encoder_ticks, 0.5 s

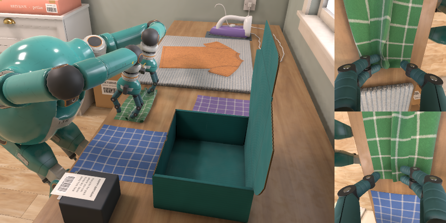R joints 144 43 -86 104 118 -85 78, 403 23 789, -17 -3 -98, 96 21 -17, 40, tips 0 -29 146, 12 28 147, -12 28 147. L joints 102 89 -44 133 -64 100 -95, 366 232 786, -16 -3 -99, -97 -20 17, 40, tips 0 29 146, 12 -28 146, -12 -28 147. Torso joints 227. Base. Camera 953 -783 1382, -36 77 -53, 91 42 0
3681,2535,1071,3237,3396,1082,2932,40,0,-29,146,12,28,147,-12,28,147,3208,3062,1551,3561,1315,3185,969,40,0,29,146,12,-28,146,-12,-28,147,227,0,0,2048

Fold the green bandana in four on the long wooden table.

3673,2542,1085,3278,3432,1082,2962,40,0,-29,146,12,28,146,-12,28,147,3202,3072,1563,3606,1366,3171,1009,41,0,29,146,12,-29,147,-12,-28,147,227,0,0,2048
